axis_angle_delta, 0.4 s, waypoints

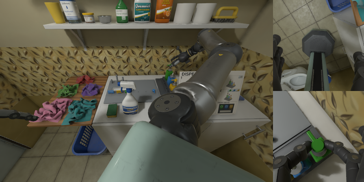R 191 -874 1037, 65 -2 -76, 0 -100 3, 17, tips 0 -19 144, 23 77 145, 0 16 146, -23 85 142. L 484 30 1132, 0 0 -100, 0 -100 0, 126, tips 0 76 145, 23 -74 147, 0 -74 147, -23 -74 147. Base. Head -61 42. Camera 93 -74 1409, 36 -64 -68, -87 -49 0

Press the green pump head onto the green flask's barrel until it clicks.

right position: 0.0 0.0 -0.9; rotation: 0.58 0.81 0.08 0.4; gripper: 0.2; thumb: 0.0 2.3 -1.0; index: 0.0 0.1 0.0; middle: 0.0 -3.6 -2.0; ring: 0.0 -0.2 0.1
left position: 0.0 -0.1 0.0; rotation: 0.73 -0.69 -0.03 0.1
base: 0.0 0.0 0.0
